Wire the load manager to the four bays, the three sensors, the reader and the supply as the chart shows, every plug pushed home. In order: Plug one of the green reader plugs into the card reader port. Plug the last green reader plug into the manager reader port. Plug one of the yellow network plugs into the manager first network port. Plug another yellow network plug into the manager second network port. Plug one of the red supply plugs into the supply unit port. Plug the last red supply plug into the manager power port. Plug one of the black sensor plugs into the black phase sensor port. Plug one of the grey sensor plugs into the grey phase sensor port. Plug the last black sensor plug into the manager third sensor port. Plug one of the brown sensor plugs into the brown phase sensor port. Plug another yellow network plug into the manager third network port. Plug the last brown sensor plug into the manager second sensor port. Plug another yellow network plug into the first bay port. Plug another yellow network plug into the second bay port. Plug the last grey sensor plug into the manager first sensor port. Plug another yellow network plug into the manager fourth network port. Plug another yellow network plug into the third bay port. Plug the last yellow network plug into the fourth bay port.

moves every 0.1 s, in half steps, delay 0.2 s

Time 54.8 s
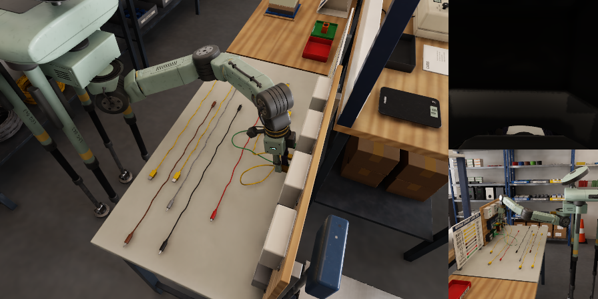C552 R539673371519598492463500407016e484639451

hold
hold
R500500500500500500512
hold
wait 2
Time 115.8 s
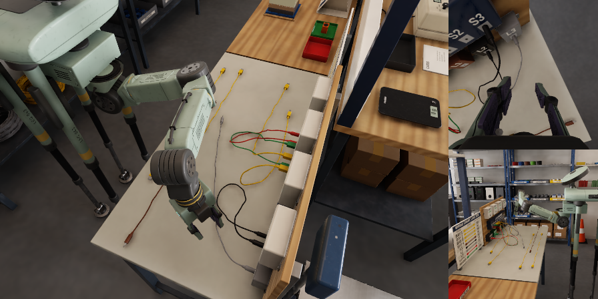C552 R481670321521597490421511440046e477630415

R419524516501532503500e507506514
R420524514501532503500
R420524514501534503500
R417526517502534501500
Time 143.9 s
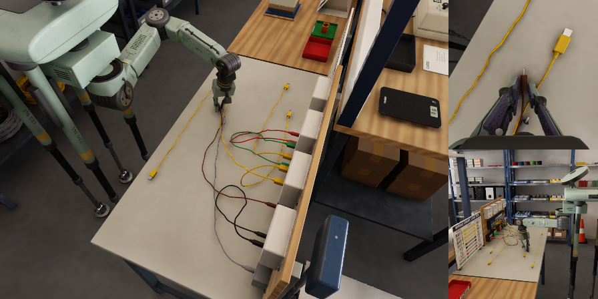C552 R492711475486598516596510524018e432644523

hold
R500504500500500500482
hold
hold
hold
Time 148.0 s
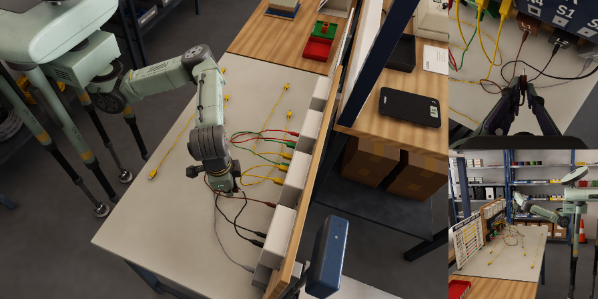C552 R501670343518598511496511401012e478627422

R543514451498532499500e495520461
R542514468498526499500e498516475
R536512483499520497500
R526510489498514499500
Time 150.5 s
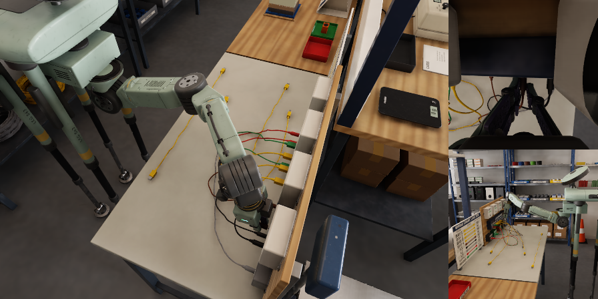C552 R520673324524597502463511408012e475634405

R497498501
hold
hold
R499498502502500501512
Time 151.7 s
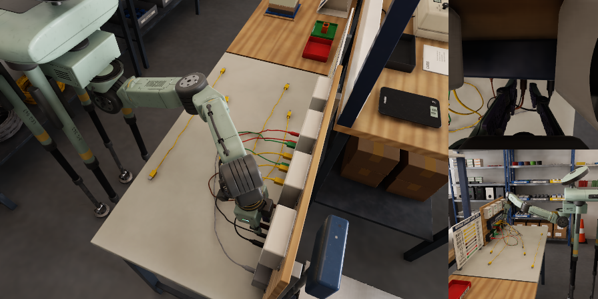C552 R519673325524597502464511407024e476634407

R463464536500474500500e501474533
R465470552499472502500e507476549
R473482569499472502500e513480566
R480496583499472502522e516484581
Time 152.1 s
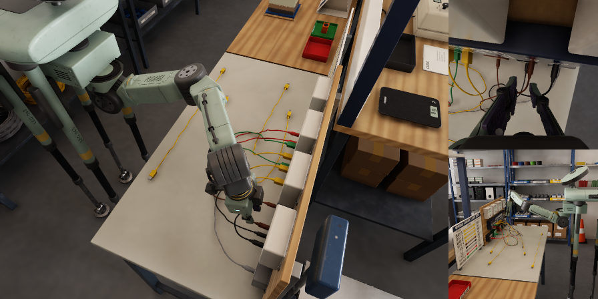C552 R512666332524597505481510402024e476628413

R488508589499474502500e514488584
R493512593499476502500
R494514591499478502500
R494514591499478502500
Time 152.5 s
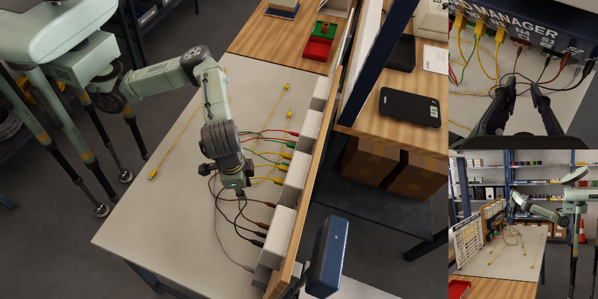C552 R509667350523597508500509400035e479625432

R495514594499476502500e499500589
R494514595499476502500e493498588
R493516597499476502500e488500589
R494516595499476502500e485502587
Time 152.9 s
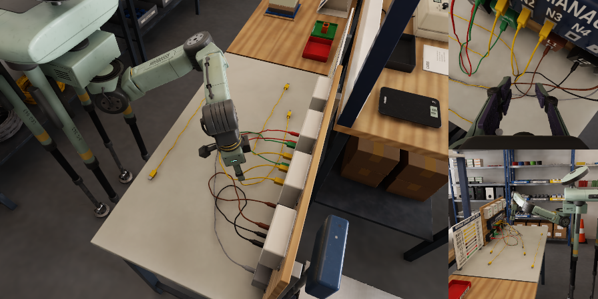C552 R507670370521597511517507402046e479625451

R494516595499476502500e480504587
R493514597499476502500e477506586
R493514599499476502500e470506585
R493514597498476499500
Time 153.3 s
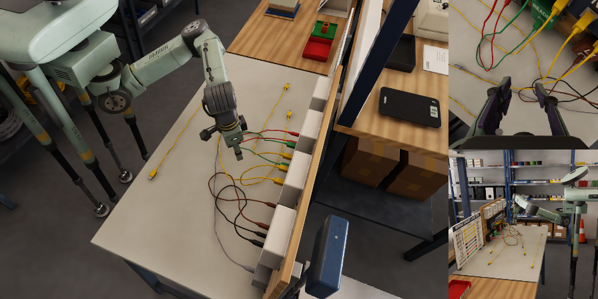C552 R506673390518597513533506406046e475626470

R494516595498476499500
R495516600499476502500
R493516597499476502500e453508574
R493516599500476500500
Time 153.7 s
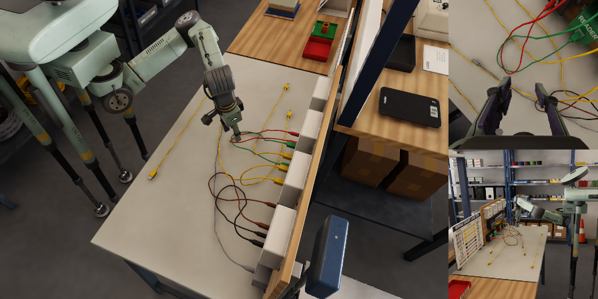C552 R504676411517598514550504413046e467629488

R493514599500476500500
R494516602500476500500
R494516602498474499500e438516565
R493516603498474499500e433514561
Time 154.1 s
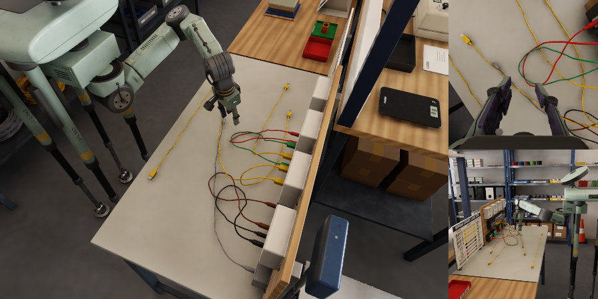C552 R503680433514598516564503423046e455632504

R492514601500476500500e433516554
R494516602500474500500e434518548
R494516606501474498500e431518545
R493516603501474498500e433520541
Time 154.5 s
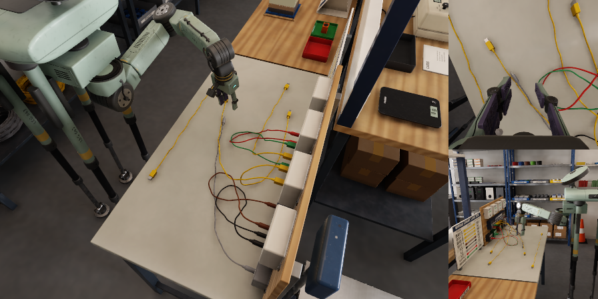C552 R501683455512598517578501437046e440636516

R492520605500472500500e432520536
R493528593500470500500e445518527
R495538574501466498500e461522520
R497544549501468498500e477518512
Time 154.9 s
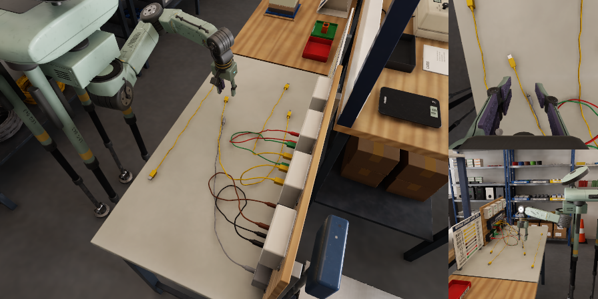C552 R500688477509598518589500455046e426640524

R498546530500470500500e491514507
R498538514500476500500
R499528506501484498500
R499518502500490500500
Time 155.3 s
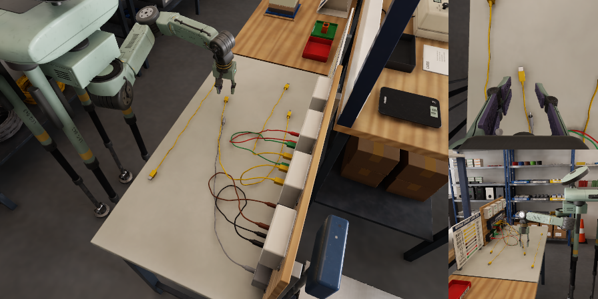C552 R499697485505598520597500475046e423644526

R500510500500492500500
R500506500
R500506500500498500500
hold
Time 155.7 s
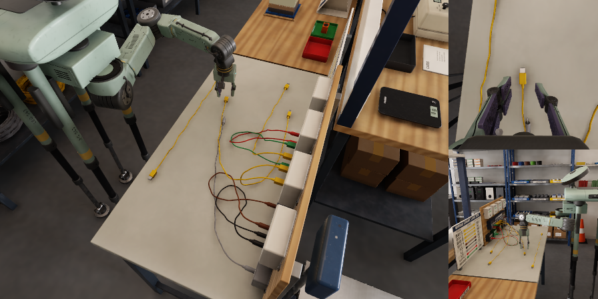C552 R499700485504598520598499481046e424645526

hold
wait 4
R499520497502498501479
R497540497
R497544497
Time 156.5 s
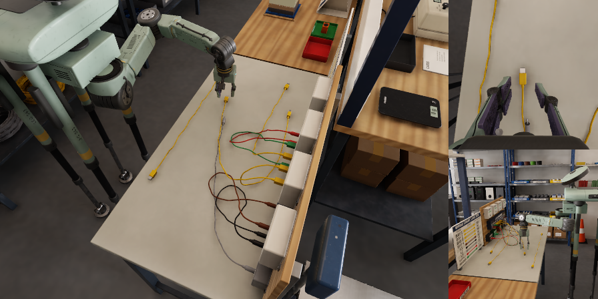C552 R499700485504598520598500482046e424646526

R500532500
R500522500
R500516500e500500500
R500510500
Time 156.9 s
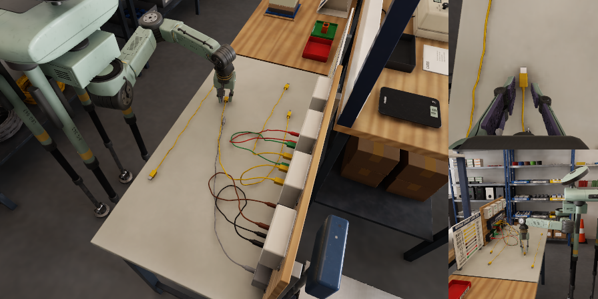C552 R499709485504598521598500482025e425650527

R500506500
hold
R500504500500500500475
hold
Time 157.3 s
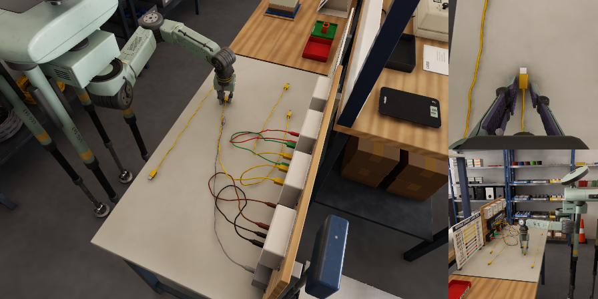C552 R499710485504598521598500482025e425650527

hold
hold
hold
hold
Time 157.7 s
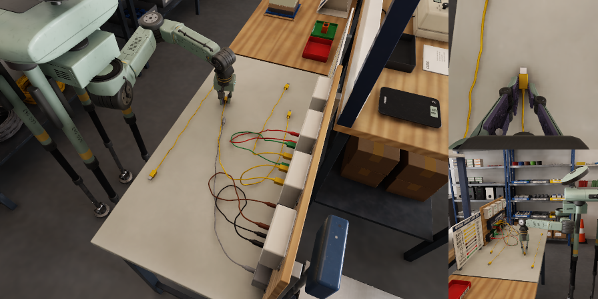C552 R499710485503598521598501482016e425650527

hold
hold
R502482501501508498500
R503458499500518500500
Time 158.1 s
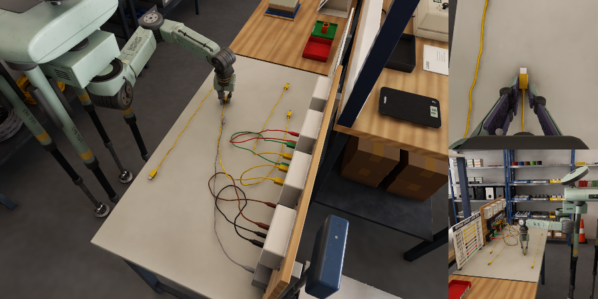C552 R499710485503598521598500482016e425650527

R501430498500526500500
R501414498500532500500
R506412492500536500500e494464493
R512416481499538502500e507462488
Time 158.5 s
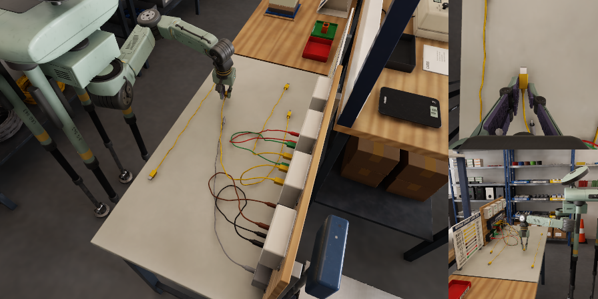C552 R499697484508598520594500465016e423645526

R521424466499538502500e525466482
R529434452500536500500
R536444441502536501500
R539448434500538500500
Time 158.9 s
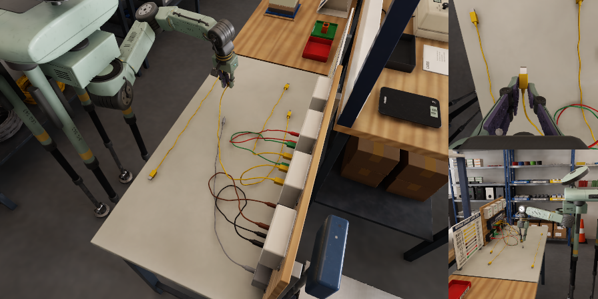C552 R503680477512598517580500440016e427638523

R541450428500538500500
R544450427501538498500e558476461
R543452429500536500500e555474458
R542450427498538499500e554478455
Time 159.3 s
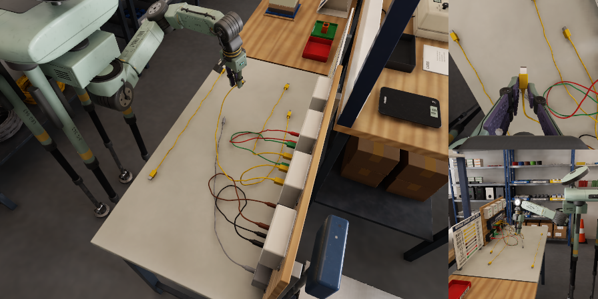C552 R512669463516598514561501420016e440633515

R542450427498538499500
R541452430501536498500
R543450429501538498500
R544450427501538498500
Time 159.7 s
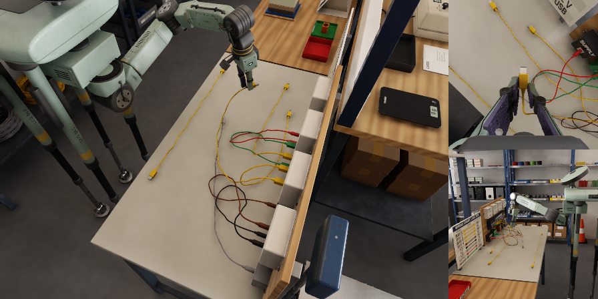C552 R521659447519598508536501407016e452629505

R541452428498536499500e546478439
R541452430498536499500e540478437
R542452431501538498500e540482432
R545460434501538498500e541490430
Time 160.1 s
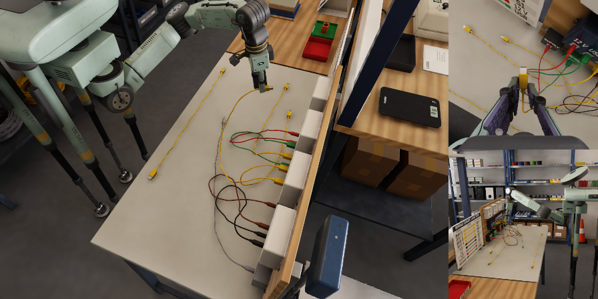C552 R530648432520598502509500400016e462624491

R552472439499538497500e538492431
R555486447498536499500e534498436
R552498459501534498500
R548508468501530498500
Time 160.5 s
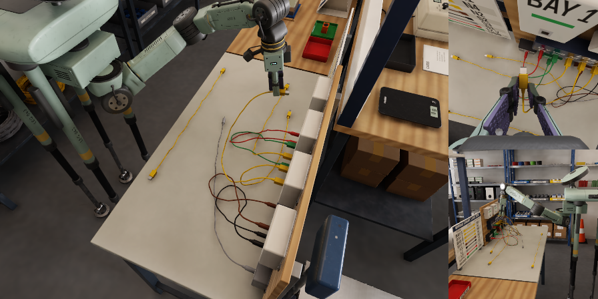C552 R541641419519598496481500402016e471623476

R539512480499522497500
R526510489499512497500
R518506494501508498500
R510504496500506500500
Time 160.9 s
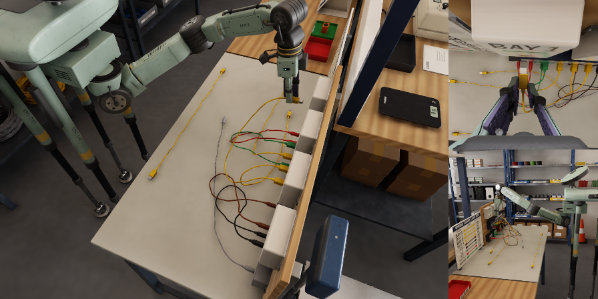C552 R549643414519598493465500406016e475625468

R507504499
R504502500500502500500
hold
hold
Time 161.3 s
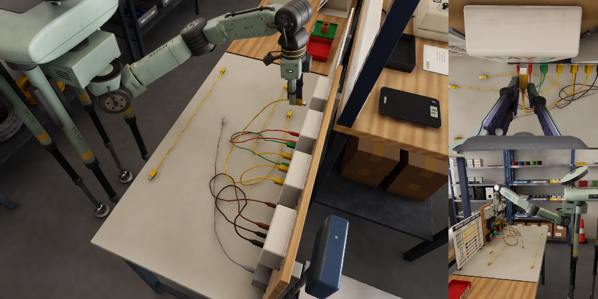C552 R551643413519598493462500408016e476625467

hold
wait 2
R505498498
R512498497498500499500
R513498495
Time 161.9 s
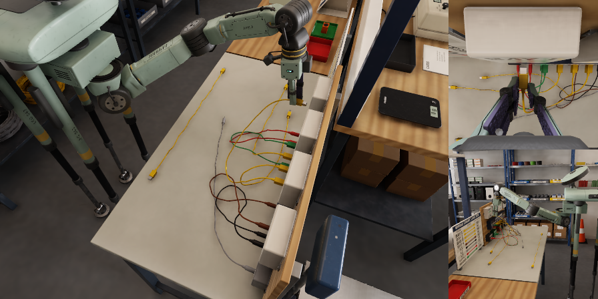C552 R551643413519598493462500408016e476625466

R513500495499500497500
R511500494
R513500495
R516500494
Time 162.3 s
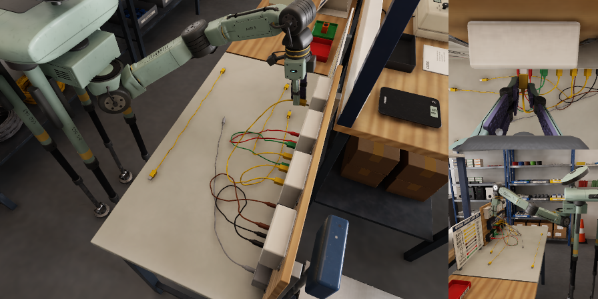C552 R554643412520598492462500408016e477626463

R516500494499500497500
R516502494
R518502493
R506500496
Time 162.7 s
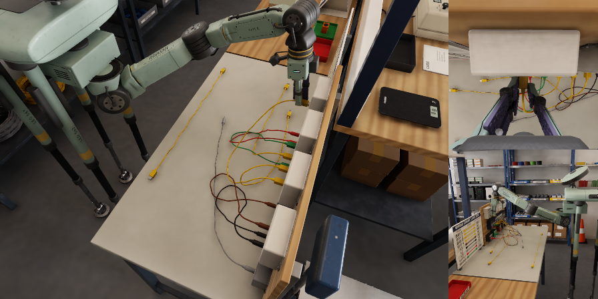C552 R556643411519598492462500408016e478626461

R500500500501498498500
hold
R500500500
hold
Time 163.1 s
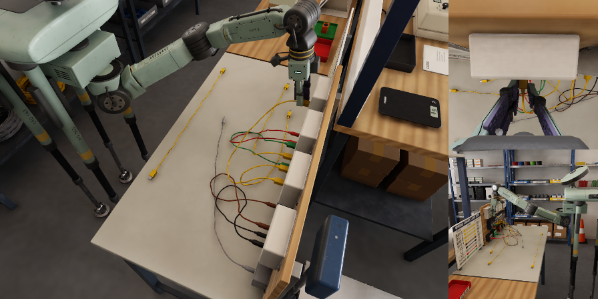C552 R556643411519598493462500407016e478625460

R500500500
hold
hold
R500500500500502500512
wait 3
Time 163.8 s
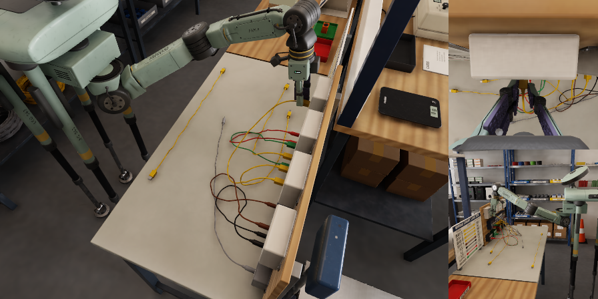C552 R556643411520598492462500408021e478626461

hold
hold
R492494503500494500500
R481480509500486500500e485482515
R472470521500480500500
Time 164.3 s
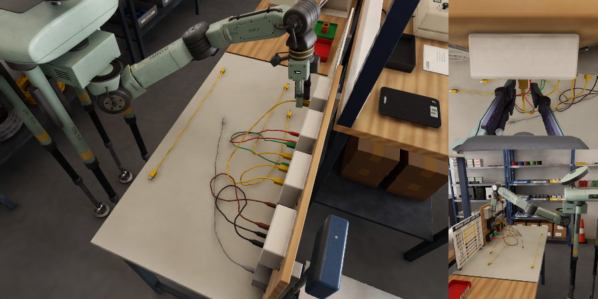C552 R555643411520598492462500407028e477625461

R468468534500474500500
R477484544500472500500
R488502558500470500500
R502522568499470502518
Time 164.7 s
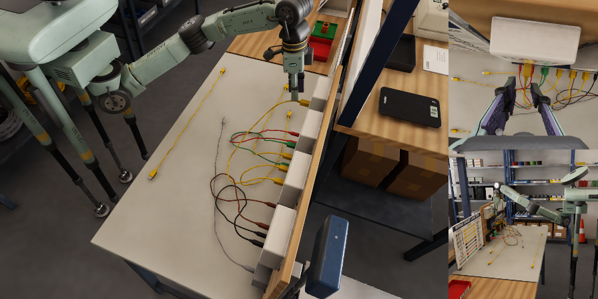C552 R550637417521598496478501403028e473621468

R513536577499470502500e489514547
R519544578499474502500e488516545
R519548578500474500500
R521550583500472500500
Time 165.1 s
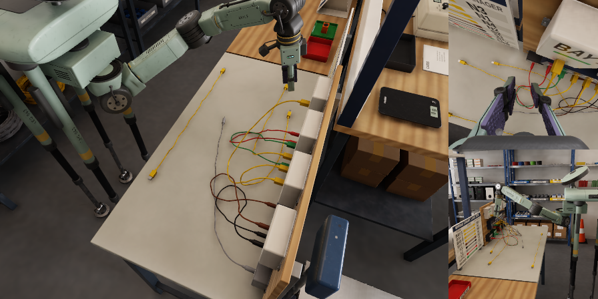C552 R551643432521598500500500400036e471624478

R522548581500472500500
R520548580500474500500e490520533
R520550585500472500500e489520532
R521548583500472500500e494520525
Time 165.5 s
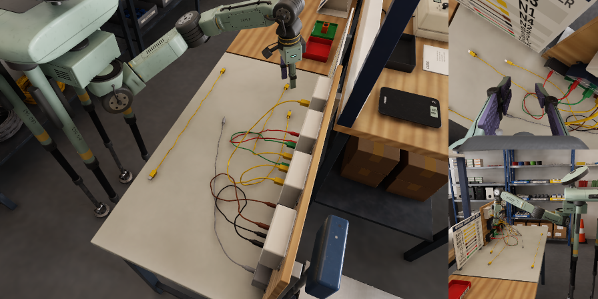C552 R555653449521598504520500402046e469630486

R520550585502472501500
R520550585500472500500
R522552587501470498500
R523554588501470498500
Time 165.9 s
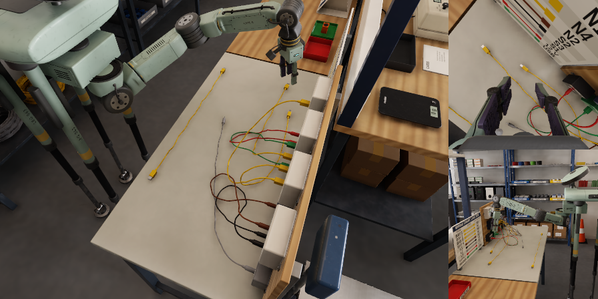C552 R559664467519598508540500408046e468635491

R524552586500470500500e505522504
R523554590500470500500e506518501
R522552587503470499500
R519556582503468499500
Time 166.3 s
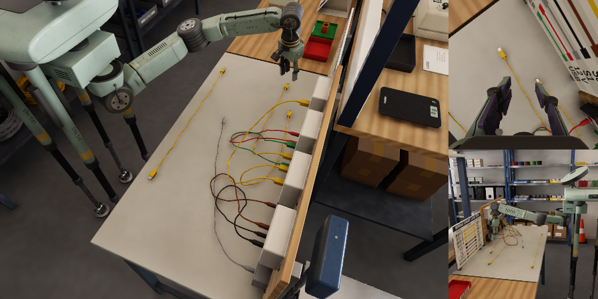C552 R564676486516598512559500420046e469640493

R519564573500466500500
R516566555500466500500
R510560533503470499500
R506548516503476499500
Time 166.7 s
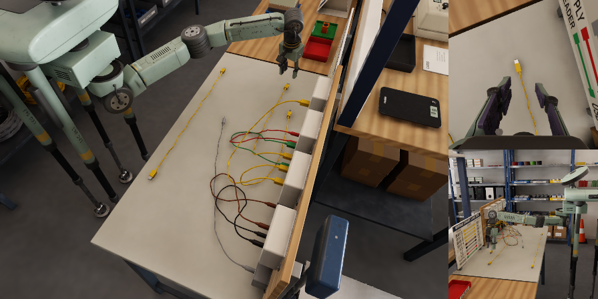C552 R568689503513598515577500436046e473647489

R501534507501484498500
R501524503501488498500
R502512501500492500500
R501508498500496500500
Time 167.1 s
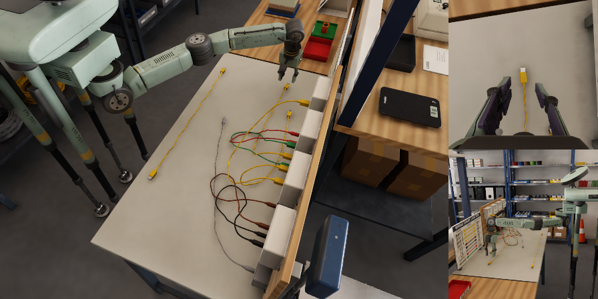C552 R569698507511598518586500449046e474652489

R501506498500498500500
R500504500
hold
hold
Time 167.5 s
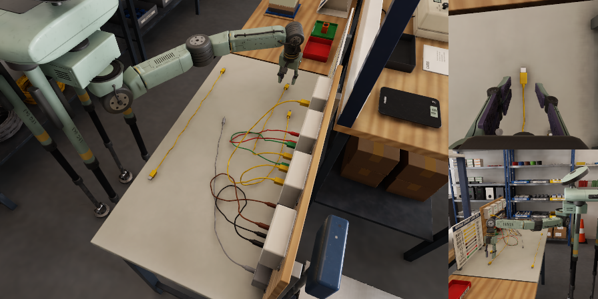C552 R569700507510598518588500452046e474652489

hold
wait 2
R501520498500500500479
R501540498e496516509
R500546500e493516510
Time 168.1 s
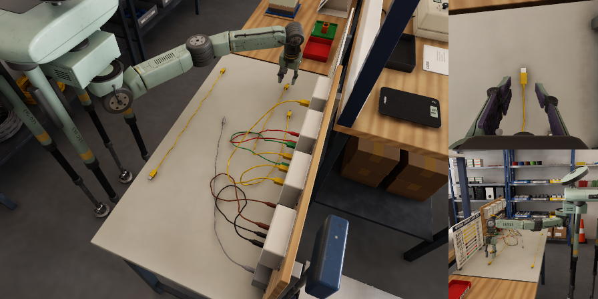C552 R569701507510598518588500452045e474653489

R500534500
R500524500
R500516500
R499510502
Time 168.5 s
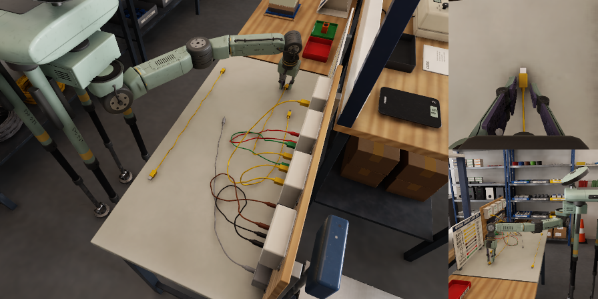C552 R570709506510598518588500452025e474656490

R500506500
R500504500500500500475
hold
hold
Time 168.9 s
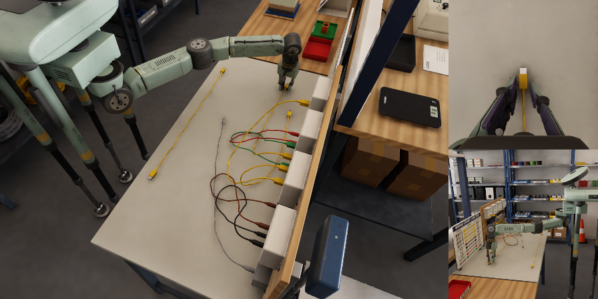C552 R569710507510598518588500452023e473657491

hold
hold
hold
hold
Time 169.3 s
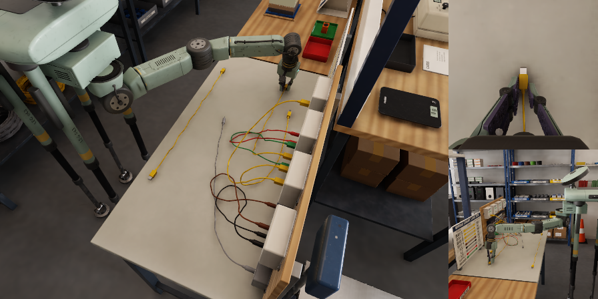C552 R569710507510598518588500452016e473657491

hold
R501480498501508498500
R501454498501516498500
R500420500500522500500
R499404497499528502500
